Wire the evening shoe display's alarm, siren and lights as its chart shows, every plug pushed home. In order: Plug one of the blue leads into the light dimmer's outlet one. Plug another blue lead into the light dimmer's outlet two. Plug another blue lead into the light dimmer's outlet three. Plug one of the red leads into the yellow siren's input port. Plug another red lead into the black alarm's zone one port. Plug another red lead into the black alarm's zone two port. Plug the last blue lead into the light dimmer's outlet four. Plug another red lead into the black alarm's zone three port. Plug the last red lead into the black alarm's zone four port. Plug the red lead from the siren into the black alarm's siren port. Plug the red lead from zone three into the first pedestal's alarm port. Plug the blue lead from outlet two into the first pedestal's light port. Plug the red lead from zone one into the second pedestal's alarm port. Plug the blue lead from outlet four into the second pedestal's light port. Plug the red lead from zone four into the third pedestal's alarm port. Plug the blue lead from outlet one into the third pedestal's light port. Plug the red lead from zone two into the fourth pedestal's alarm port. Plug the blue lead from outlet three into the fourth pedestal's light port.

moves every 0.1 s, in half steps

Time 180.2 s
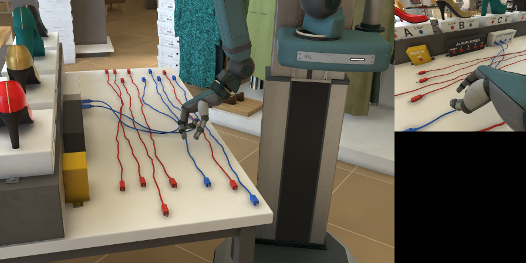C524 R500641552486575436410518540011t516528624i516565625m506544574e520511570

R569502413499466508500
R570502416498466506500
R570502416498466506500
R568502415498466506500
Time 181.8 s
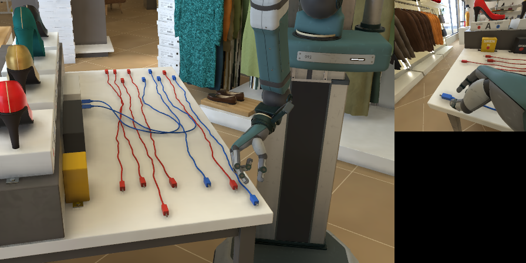C524 R537648509518573435402507481011t516528624i516565625m506544574e542525533

R497516480496496505500
R499528470495494507500
R501534466494492509500
R501528475495494507500
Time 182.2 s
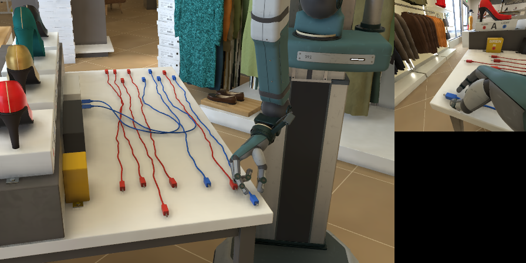C524 R536654503517572433403501476011t516528624i516565625m506544574e543532530

R501516487
R500508496
R501504496
hold
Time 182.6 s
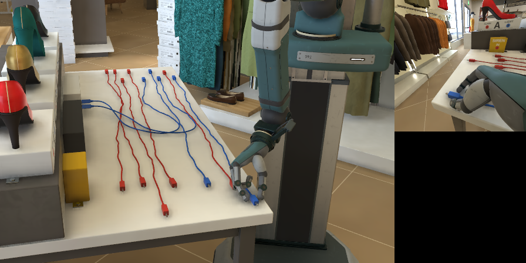C524 R537656501517571432403500475011t516529624i516565625m506544574e543535529

R500502500t499500500
Rt499502500i500498500
Rt499506499i500494499m500500497
Rt500510497i501491497
Rt500515495i502486495m500500497
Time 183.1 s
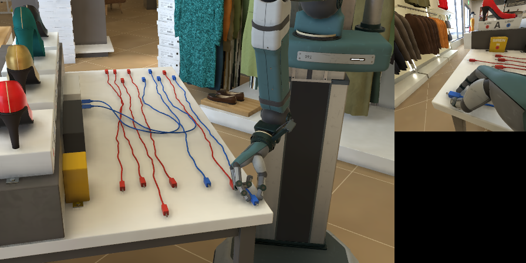C524 R537656501518571432403500475003t516534623i516560624m506544572e543535529

R500498500500500500500t500513496i502488496m500500497
R500480500t500507499i501494499m500500497
R497456501t500502500i500498500m500500497
R484436502500504500500m500500497
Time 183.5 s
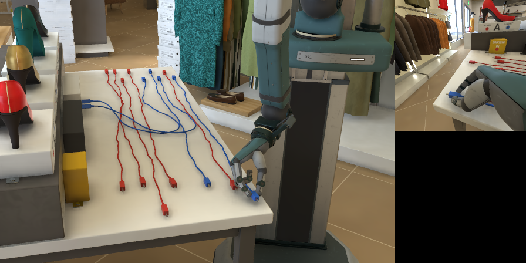C524 R536652501517572432403500475002t516535623i516559624m507544569e544530530

R469426507501508498500t500504499i500495499m500500497
R451420511501514496500m500500497
R435418513500518496500t501505499m500500497
R427420516499518497500
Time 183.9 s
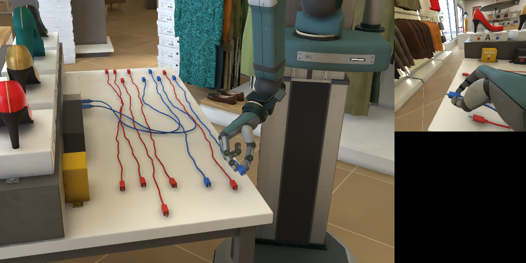C524 R526635503512571431401502485002t516535623i516559625m507544565e543511540

R422422517501518498500t501506498i501494498m500501498
R420424518501520496500t501505499i501495499
R419424520500520496500t501506498i501494498
R417424519499520497500
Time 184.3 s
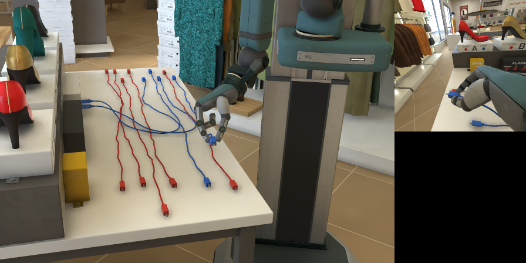C524 R509618507504571430400505499002t516535624i516559625m507545563e545494556

R417426519499518497500t500508498i501492497
R417426519501518496500t500505499i500495499
R417426519500518496500i501495499
R417428525500518496500t501507498i501493498
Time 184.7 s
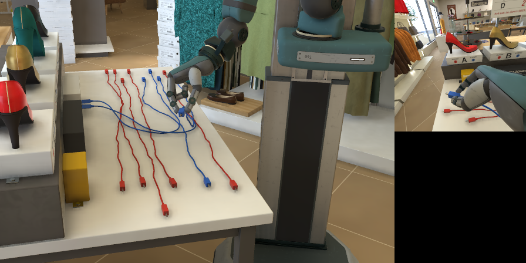C524 R491602510497570429401508512002t516535624i516559625m507545563e550484568

R417434532499518497500t501506498
R416442544499520497500i501494498
R416454560500522496500t501505499i501495498
R425474576500524496500t501506499i501494498
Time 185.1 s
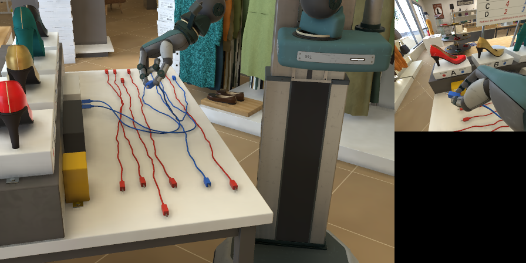C524 R473589519489570430404512527002t516535624i516559625m507545563e552480577

R433492588499524497500t501508498i501492497
R445510597499526497500t501510497i501491497
R455524603498526495500t501512496i502489496
R464534604498526495500t501513495i502488495
